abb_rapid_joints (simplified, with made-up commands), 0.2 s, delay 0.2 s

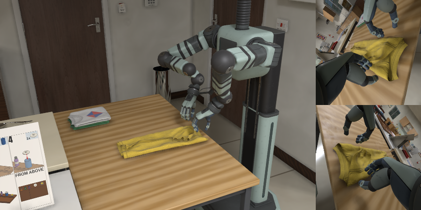R joints 61 32 84 136 73 67 -29, 307 -48 77, -1 1 -100, 87 50 0, 29, tips 12 18 104, 18 60 105, 3 60 105, -11 61 102. L joints 101 19 28 139 9 64 -43, 314 86 76, 1 0 -100, -87 49 -1, 29, tips 12 -19 104, 18 -60 105, 3 -60 105, -11 -61 102. Torso joints 791. Base. Camera 1047 1302 832, -35 -84 -41, -92 40 -3
T_ROB_R: MoveAbsJ [61.5,31.7,84.0,136.3,73.0,66.8,-29.3], v10, fine, tool0;
T_ROB_R: g_MoveTo 29.4;
T_ROB_R: Set_thumb [12.2,18.4,104.2];
T_ROB_R: Set_index [17.6,60.3,105.0];
T_ROB_R: Set_middle [3.1,60.5,105.0];
T_ROB_R: Set_ring [-10.8,61.3,102.4];
T_ROB_L: MoveAbsJ [101.0,19.2,28.3,139.4,8.8,64.2,-43.1], v10, fine, tool0;
T_ROB_L: g_MoveTo 29.0;
T_ROB_L: Set_thumb [12.3,-18.5,104.2];
T_ROB_L: Set_index [17.5,-60.1,105.1];
T_ROB_L: Set_middle [3.3,-60.1,105.0];
T_ROB_L: Set_ring [-10.6,-61.3,102.5];
Set_torso [790.8];
Set_base [0.0,0.0,0.0];

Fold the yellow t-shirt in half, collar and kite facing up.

T_ROB_R: MoveAbsJ [60.7,37.3,75.0,133.3,39.4,68.7,-59.5], v200, fine, tool0;
T_ROB_R: Set_thumb [12.4,18.2,104.2];
T_ROB_R: Set_index [17.6,60.4,104.9];
T_ROB_L: MoveAbsJ [96.3,19.7,25.7,135.2,-1.9,64.0,-54.6], v100, fine, tool0;
T_ROB_L: g_MoveTo 29.1;
T_ROB_L: Set_thumb [12.4,-18.2,104.3];
T_ROB_L: Set_index [17.5,-60.2,105.1];
T_ROB_L: Set_middle [3.3,-60.3,105.1];
T_ROB_L: Set_ring [-10.7,-61.2,102.5];
Set_base [0.1,-0.1,0.0];
